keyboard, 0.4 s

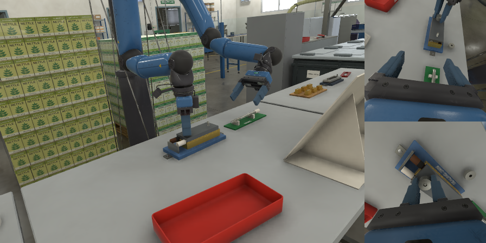R -12 321 767, 0 100 0, -2 0 100, 29. L 213 266 896, -62 59 -52, -65 0 76, 94. Base. Camera 390, -3 35 94, 100 8 0

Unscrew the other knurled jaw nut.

R> q47 x9
